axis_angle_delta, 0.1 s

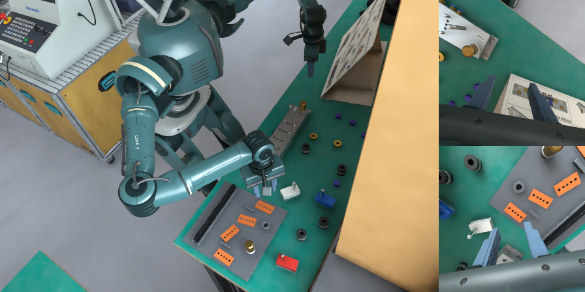R 409 -238 122, 1 1 -100, -68 -74 -1, 40. L 359 283 156, 0 1 -100, -25 97 1, 54. Base. Camera 670 -676 961, -43 48 -76, 86 49 -17

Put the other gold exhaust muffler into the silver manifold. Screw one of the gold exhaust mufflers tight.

right position: 0.7 -6.7 0.0; rotation: -0.05 0.00 1.00 9.5
left position: 0.4 -3.7 -1.7; rotation: -0.02 0.00 1.00 26.5; gripper: 3.8
base: 0.0 0.0 0.0
